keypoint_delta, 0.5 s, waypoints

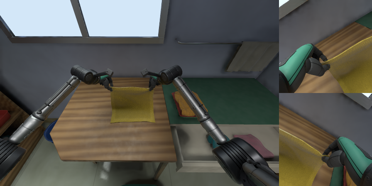R 62 433 476, -22 98 5, -6 -6 100, 0, tips 14 42 123, 17 52 125, 6 45 63, -10 43 56, -22 42 51. L -164 434 478, 21 98 5, -5 7 -100, 0, tips 16 -38 123, 17 -55 125, 7 -45 63, -10 -43 56, -22 -42 51. Base. Head 0 41. Camera 1375, 0 70 71, 100 0 0

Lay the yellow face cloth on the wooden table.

R499529516499499498500500498t506532482i507468480m500500500r500500500l500500500 L498528516500501499500501499t504468484i506532482m500500501r499501500l500500500 B500500500 E500500
